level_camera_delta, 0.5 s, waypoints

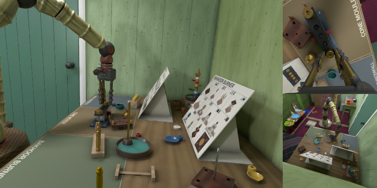R -177 288 1040, 1 100 0, -89 1 45, 38. Base. Camera 374, 1 22 97, 100 -6 0

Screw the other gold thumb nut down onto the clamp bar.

R500500501500371500500 B500500500
